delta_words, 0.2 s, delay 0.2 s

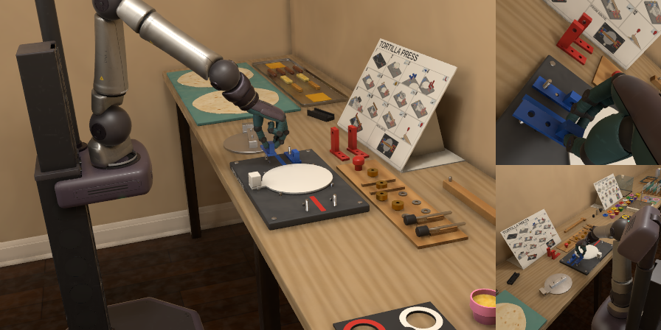R 21 594 1558, 1 100 1, 96 -1 28, 9, tips 15 34 124, 23 58 125, 7 58 125, -10 42 56, -22 42 51. Base. Camera 682, -3 39 92, 100 7 0

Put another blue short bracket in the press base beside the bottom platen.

R right 1 down 10 near 1 tipaway 1 close 9t502516495i499492497m499492496r500500500l501500500 B500500500
